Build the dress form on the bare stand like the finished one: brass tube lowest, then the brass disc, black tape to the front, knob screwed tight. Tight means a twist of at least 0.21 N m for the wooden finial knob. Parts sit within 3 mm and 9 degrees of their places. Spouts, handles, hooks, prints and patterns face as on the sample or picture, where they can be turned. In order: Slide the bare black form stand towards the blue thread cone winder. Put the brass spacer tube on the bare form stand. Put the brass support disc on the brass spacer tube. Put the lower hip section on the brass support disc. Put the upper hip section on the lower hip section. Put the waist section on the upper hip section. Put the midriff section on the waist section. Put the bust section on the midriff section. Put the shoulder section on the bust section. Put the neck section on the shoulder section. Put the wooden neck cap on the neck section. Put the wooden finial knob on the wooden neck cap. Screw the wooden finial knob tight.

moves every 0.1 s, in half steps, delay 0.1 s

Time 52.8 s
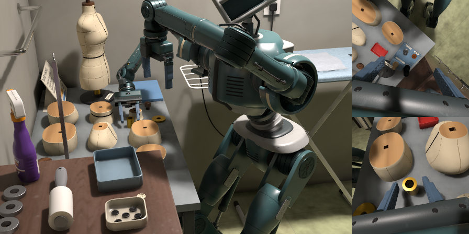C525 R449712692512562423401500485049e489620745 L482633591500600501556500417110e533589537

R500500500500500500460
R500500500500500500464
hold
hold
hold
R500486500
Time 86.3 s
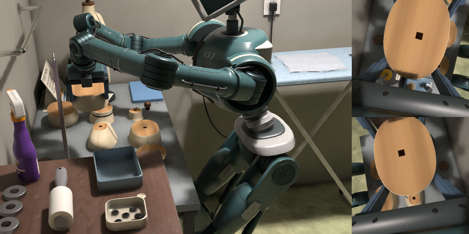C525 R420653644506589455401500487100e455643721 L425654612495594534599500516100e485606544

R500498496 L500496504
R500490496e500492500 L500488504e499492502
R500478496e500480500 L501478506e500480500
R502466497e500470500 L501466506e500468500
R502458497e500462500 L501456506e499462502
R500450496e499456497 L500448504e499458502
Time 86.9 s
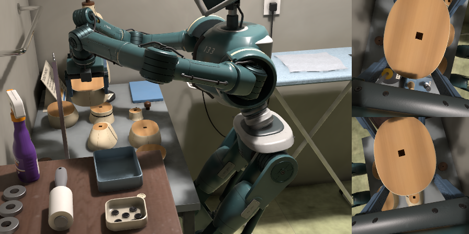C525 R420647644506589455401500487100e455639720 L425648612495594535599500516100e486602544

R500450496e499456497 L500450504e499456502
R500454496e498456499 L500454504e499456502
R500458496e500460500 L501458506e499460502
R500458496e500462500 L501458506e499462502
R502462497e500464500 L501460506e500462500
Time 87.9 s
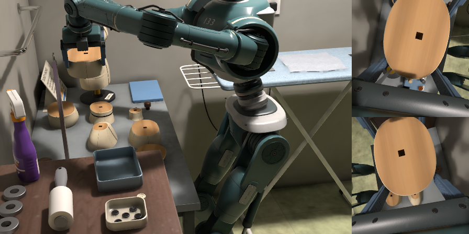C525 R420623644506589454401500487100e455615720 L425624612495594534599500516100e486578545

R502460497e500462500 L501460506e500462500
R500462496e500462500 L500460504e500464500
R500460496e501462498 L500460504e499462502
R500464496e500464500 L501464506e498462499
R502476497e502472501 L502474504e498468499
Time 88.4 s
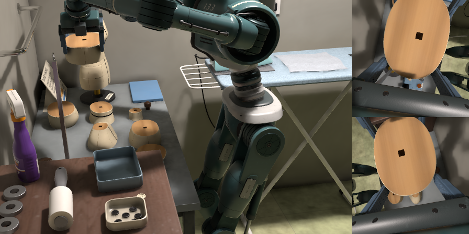C525 R420612644506589455401500487100e455604720 L425613612495594535599500516100e485567545

R500488496e502486501
L500498504
R500500496
hold
hold
R498486487497498501500 L499484497
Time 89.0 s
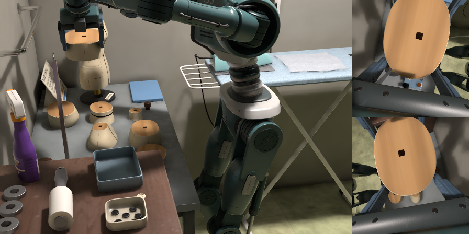C525 R420610644506589455401500487100e455600720 L425611612495594535599500516100e485563544

R495470478 L495468485
R488450458 L490448466
R483434440499496502500 L487432449502500501500
R478432425 L480428434
R474438416 L473436425
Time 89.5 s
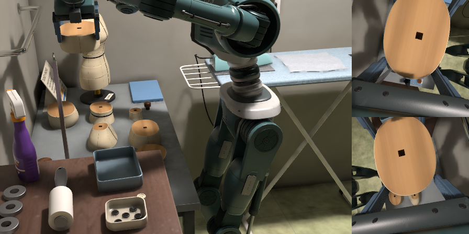C525 R417600636507589454401500486100e452593711 L423601604495594534599500517100e487560543

R471454407497502501500 L467452416503504499500
R466470402 L461468410503506499500
R466490402497504501500 L460490412502506501500
R468506410497506501500 L462504420502508501500
R476512431 L469510443502506501505
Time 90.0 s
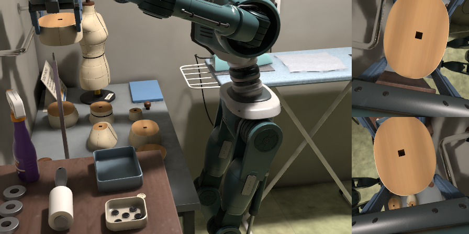C525 R409589613506589454401501488100e451578685 L414590580496593535599499514100e486560545

R486512458499504502500 L479510469500504500500
R495506478 L490504489
L497500501502502501500
hold
hold
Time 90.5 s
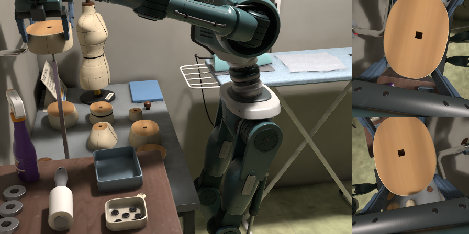C525 R405592603504589454400500491100e454574674 L409592570497594535599499510100e483562549

hold
hold
R501508494497500501500 L500508504
R502518492 L500518504503502499500
R501524494 L498526503
R501528494 L499528506
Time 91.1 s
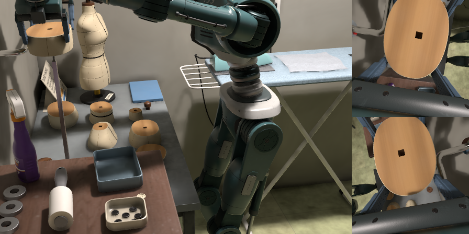C525 R405594603504589454400500491100e453576675 L409594570497593536600500510100e483563548

R501530494 L500530507
R503530495 L500528507
R503530495 L500528507
R501532494 L500532507
R501544494 L501544506
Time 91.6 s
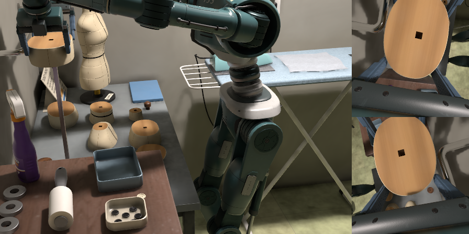C525 R405602603504589454400500492100e452582678 L409602570497593536600499509100e484567544

R501558494 L501558506
R501572494 L500572507e503528483
R500582496 L500580507e502530485
R503586495 L500586507
R503586495 L500586507
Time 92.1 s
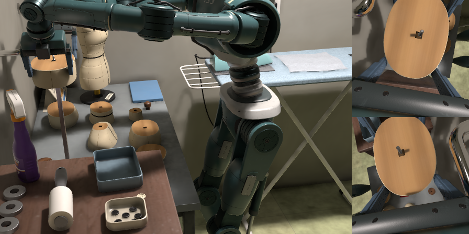C525 R405619603504589454400500491100e451593681 L409619570497593536600499510100e485573539

R501586494 L500586507
R501586494 L500586507
R503586495 L500586507
R503586495 L500586507
R501586494 L500586507
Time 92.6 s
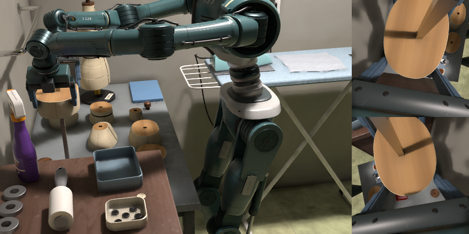C525 R405643603504589454400500491100e452606684 L409643570497593536600499509099e485585537

R501586494499500502500 L500586507
R503586495 L499586506
R503586495 L500586507
R501588494 L500586507
R501586494 L499586506
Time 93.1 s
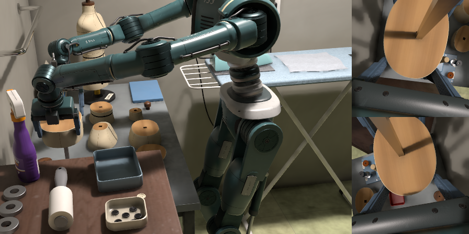C525 R405666603504589454400500491100e455616683 L410667570497593536600499509100e483597540

R501584494 L499584506
R501580494 L500580507
R501562494 L500562507
R501542494 L499540506
R503526495 L499526506
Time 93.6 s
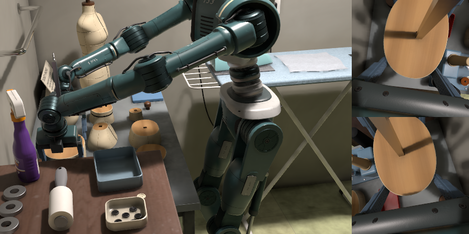C525 R405688603505589454400500491100e460622675 L410688570498593536600499509100e481609548

R503518495499500502510 L499518509501500498510
R501510494 L500510507501500498500
hold
hold
hold
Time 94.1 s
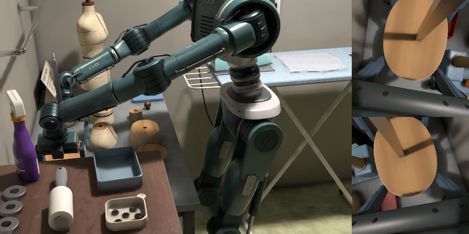C525 R406692603504589454400500491110e461623672 L410692571498593536600499508110e480612552

hold
hold
hold
R499502502
hold
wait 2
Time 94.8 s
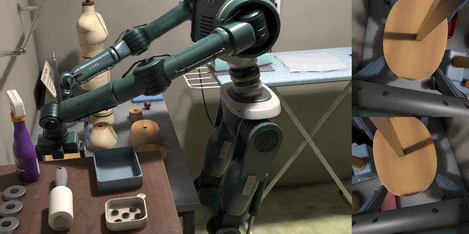C525 R405692603504589454400499491110e461623672 L410692571498593536600499509110e480612552

R501488506 L499488494
R499476513 L499474490
R500472519 L504464486
R505474522498498499500 L511458486500498500500e515462453
R518484532497498498500e502522562 L529452487500492500500
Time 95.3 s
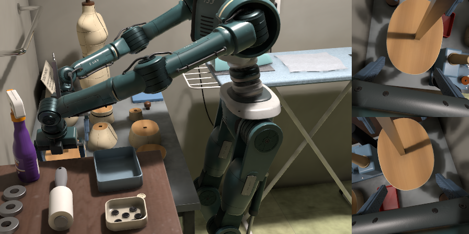C525 R406687606504589454400499491110e459623678 L410686568498593536600499509110e481609548

R534494544494498499500 L546446491502486501500
R549504558494498499500 L558438489506482501500
R559510569492498498500 L567434487509480501500
R566512571489498498500 L568434481514480504500
R566512571489496498500 L566434477518480504500
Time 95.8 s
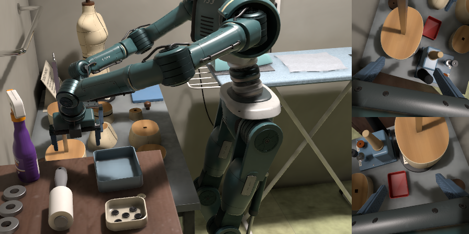C525 R418687621505586449401500490110e463631702 L424670565490591539597500525110e495596525

R567512570489496498500 L565432474518478504500
R566514569489498498500 L564434472517478506500
R567514570488498497500 L562438472515478507500
R566514571488498497500 L558442475511478505500
R565514570488498497500 L545458481506482501500
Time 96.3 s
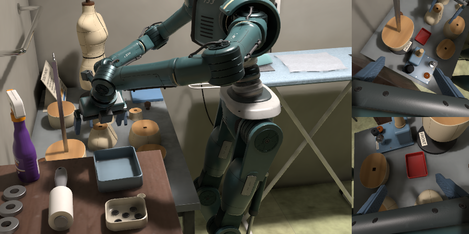C525 R437691641508579440401500487110e476636730 L442652557475584549589500545110e523590508

R566514569489496498500 L527474486504488500500
R566514569489496498500 L513488494
R567514570488496497500 L504496498
R564514568490494496500
R560512563490494496500
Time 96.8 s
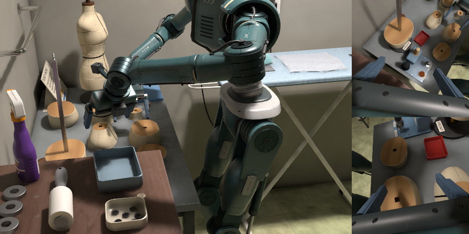C525 R455695660511572432401500484110e494631750 L447647555471582549585500552110e534589505

R543510548492496498500
R531506531496498500500
R514504516
R504502505
hold
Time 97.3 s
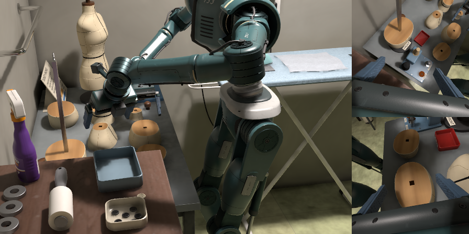C525 R464697670513569429402500481110e502625758 L447647555471582549586499552110e534588505

R500500500
hold
R502508497
R502516492
R503524488
R502530485
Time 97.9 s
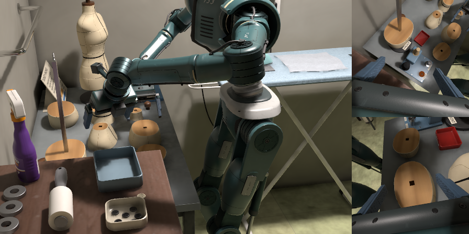C525 R465699669514569429402500481110e502626758 L447647555471582549586500552110e534589505

R501530487
R503526488
R504520490
R502516492
R500510496
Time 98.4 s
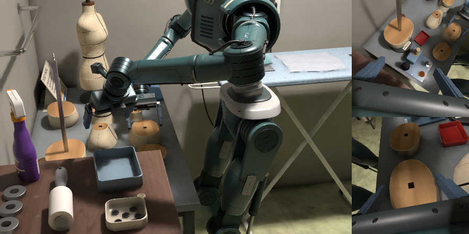C525 R465706665514569429402500481110e502632754 L447647555471582549586500552110e534589505

hold
hold
R500500500500500500460
R500500500500500500460
R500500500498500499460
R500500500498500499490
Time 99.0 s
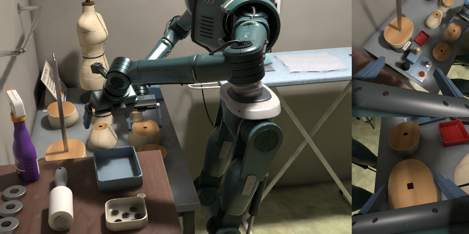C525 R465707665514569429402500481107e502633753 L447647555471582549586500552110e534588505

R500500500500500500490
R500500500500500500490
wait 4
R500486500
R500472500
R496462495
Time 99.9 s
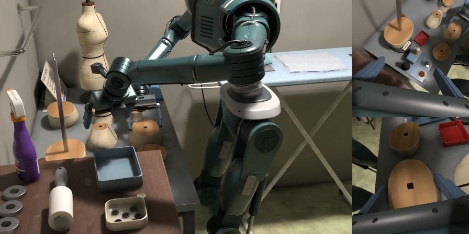C525 R466706665514568428402501481106e502632753 L447647555471582549586499552110e534589505

R491456488
R481440477500502500500
R473422467
R469412460500502500500
R467410458500504500500
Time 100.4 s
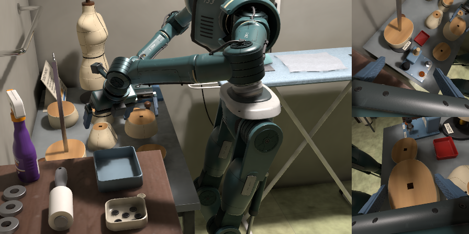C525 R462691660513569429402500482106e498628755 L447647555471582549586500552110e534589505

R466408456
R466408456498502499500
R466410456498504499500
R466408456
R466408456
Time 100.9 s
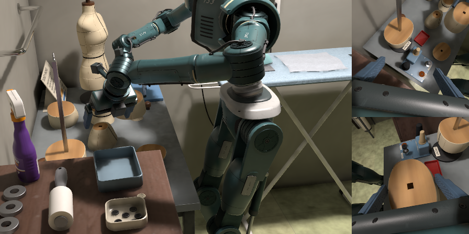C525 R452666648511569428401501486106e487626750 L447647555471582549586500552110e534589505

R468408457
R469410455
R469410455499502502500
R469408455
R469408455500500500500
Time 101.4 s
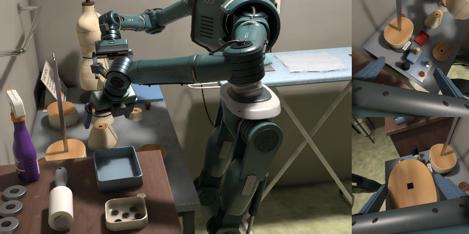C525 R443641635510569428401501487106e473622738 L447647555471582549586500552110e534588505

R471410456500498500500
R471410456
R472410454497498501500
R470410453
R468412450500498500500
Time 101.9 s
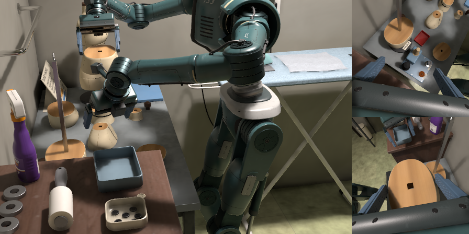C525 R434615623511569428401501486106e459612722 L447647555471582549586500552110e534588505

R464416445
R460424440
R454434434
R448448428499502502500
R442462422499506502500
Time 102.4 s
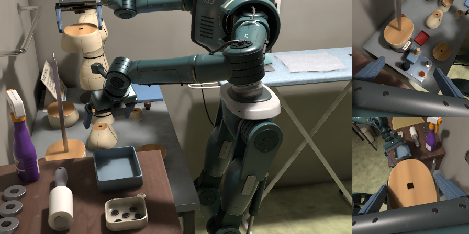C525 R423593607512569429401501485106e450595701 L447647555471582549586500552110e534588505

R441482421497508501500
R443498425497508501500
R455506444499506502500
R471508468
R485506486
